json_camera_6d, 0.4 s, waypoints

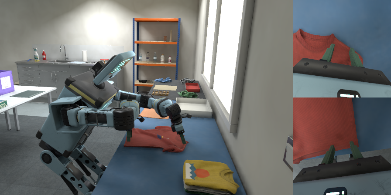R -109 255 1384, -1 96 27, -9 26 -96, 48. L 229 266 1364, 33 91 26, 1 27 -96, 47. Base. Camera 662, 2 -96 -27
{"right": {"position": [-0.109, 0.255, 1.384], "rotation": [0.996, 0.034, -0.084, -0.090, 0.263, -0.961], "gripper": 0.048}, "left": {"position": [0.229, 0.266, 1.364], "rotation": [0.943, -0.323, -0.082, 0.010, 0.272, -0.962], "gripper": 0.047}, "base": [0.000, 0.000, 0.000]}

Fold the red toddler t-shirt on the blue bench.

{"right": {"position": [-0.120, 0.281, 1.393], "rotation": [0.996, 0.033, -0.083, -0.089, 0.264, -0.960], "gripper": 0.047}, "left": {"position": [0.228, 0.290, 1.372], "rotation": [0.943, -0.321, -0.081, 0.010, 0.272, -0.962], "gripper": 0.047}, "base": [0.000, 0.000, 0.000]}
